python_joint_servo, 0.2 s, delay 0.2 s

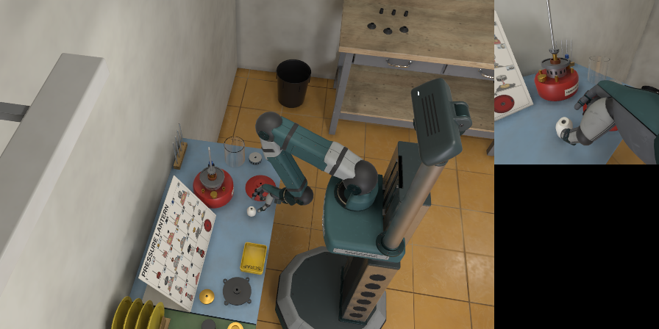R joints 19 71 141 -84 54, 410 -80 72, 55 33 -77, 51 -86 0, 30, tips 15 16 124, 15 78 125, 6 44 74. Torso joints 785. Base. Camera 280 920 1763, 10 -57 -81, -99 -16 0
arm.servo_j([0.325, 1.242, 2.458, -1.472, 0.948])
arm.gripper.move(0.030)
arm.move_thumb(0.015, 0.016, 0.124)
arm.move_index(0.015, 0.078, 0.125)
arm.move_middle(0.006, 0.044, 0.074)
torso.move(0.785)
base.move(0.000, 0.000, 0.000)

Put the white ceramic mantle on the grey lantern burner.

arm.servo_j([0.314, 1.241, 2.445, -1.454, 0.951])
arm.gripper.move(0.031)
arm.move_thumb(0.015, 0.015, 0.124)
arm.move_middle(0.007, 0.043, 0.074)
